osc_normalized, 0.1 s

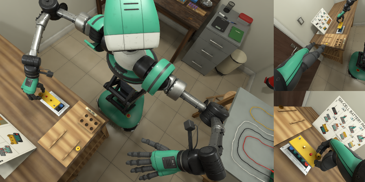R 485 -281 956, -2 0 -100, 95 30 -2, 26, tips 15 26 124, 24 67 125, 6 68 125, -10 40 66, -21 40 59. L 342 387 1223, -17 -9 -98, -79 61 8, 49, tips 69 -87 87, 34 -146 93, 6 -157 98, -23 -147 95, -49 -123 82. Base. Camera 439 268 1798, -39 -15 -91, -62 77 14

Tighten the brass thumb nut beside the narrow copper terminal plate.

[0.000, 0.000, 0.000, 0.000, 0.000, 0.000, 0.45, 0.000, 0.000, 0.000, 0.000, 0.000, 0.000, 0.000, 0.000, 0.000, 0.000, 0.000, 0.000, 0.000, 0.000, 0.000, 0.000, 0.000, 0.000, 0.000, 0.000, 0.000, -0.03, 0.000, 0.000, 0.000, 0.000, 0.000, 0.000, 0.000, 0.000, 0.000, 0.000, 0.000, 0.000, 0.000, 0.000, 0.000, 0.000, 0.000, 0.000]
